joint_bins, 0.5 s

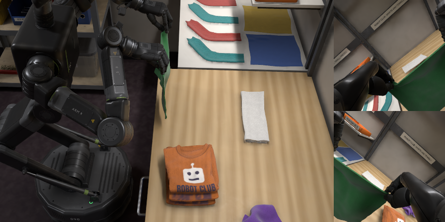R joints 80 32 -42 133 42 -113 59, 450 -119 1115, 37 4 -93, 92 9 37, 0, tips 17 39 124, 22 52 126, 3 45 123, -13 47 122, -28 49 110. L joints 118 44 -84 132 58 -87 83, 451 103 1118, 38 -4 -93, -92 10 -38, 0, tips 13 -40 125, 21 -52 126, 2 -53 127, -13 -47 122, -28 -49 109. Torso joints 248. Base. Camera 511 -1157 2009, -3 68 -74, 100 4 0

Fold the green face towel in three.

128 128 128 128 128 128 128 0 128 128 128 128 128 128 128 128 128 128 128 128 128 128 128 128 127 128 128 128 128 128 0 128 128 128 128 128 128 128 128 128 128 128 128 128 128 128 128 128 128 128
